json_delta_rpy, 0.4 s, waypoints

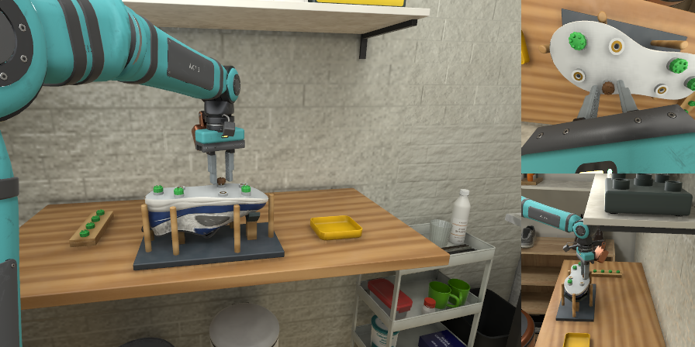R 685 -105 169, 0 0 -100, -63 78 0, 32. Camera -71 -269 398, 96 8 -27, 9 -100 1

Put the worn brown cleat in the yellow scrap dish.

{"arm": {"position": {"x": -0.4, "y": -0.2, "z": -0.2}, "rotation": {"roll": 0.0, "pitch": 0.1, "yaw": 0.1}, "grip": 0.00}}
